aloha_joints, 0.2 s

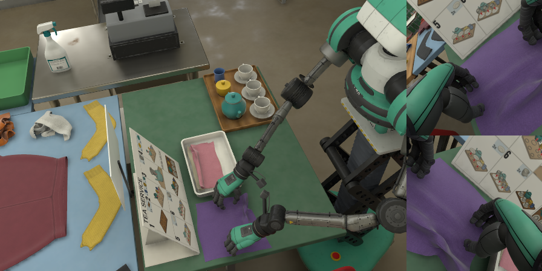R joints 43 0 -55 59 8 -54 46, 575 66 19, 3 7 -100, 99 15 4, 34, tips 15 23 124, 21 71 125, 4 71 125, -12 72 121, -28 74 109. L joints 38 40 -50 77 40 -43 25, 580 234 20, 3 -5 -100, -99 15 -4, 33, tips 15 -23 124, 21 -71 125, 4 -71 125, -13 -72 122, -27 -73 109. Torso joints 342. Base. Camera 759 861 1282, -10 -67 -73, -97 22 -7
[0.661, 0.705, -0.877, 1.351, 0.692, -0.747, 0.434, 0.34, 0.015, -0.023, 0.124, 0.021, -0.071, 0.125, 0.004, -0.071, 0.125, -0.013, -0.072, 0.122, -0.027, -0.073, 0.109, 0.754, -0.004, -0.957, 1.025, 0.143, -0.935, 0.803, 0.35, 0.015, 0.023, 0.124, 0.021, 0.071, 0.125, 0.004, 0.071, 0.125, -0.012, 0.072, 0.121, -0.028, 0.074, 0.109, 0.342, 0.000, 0.000, 0.000]

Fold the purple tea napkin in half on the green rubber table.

[0.687, 0.685, -0.885, 1.305, 0.733, -0.752, 0.387, 0.35, 0.015, -0.022, 0.124, 0.021, -0.071, 0.125, 0.004, -0.070, 0.125, -0.013, -0.071, 0.122, -0.027, -0.073, 0.109, 0.759, -0.013, -0.955, 1.001, 0.151, -0.923, 0.794, 0.35, 0.015, 0.022, 0.124, 0.021, 0.070, 0.125, 0.004, 0.071, 0.125, -0.012, 0.072, 0.121, -0.028, 0.074, 0.109, 0.342, 0.000, 0.000, 0.000]
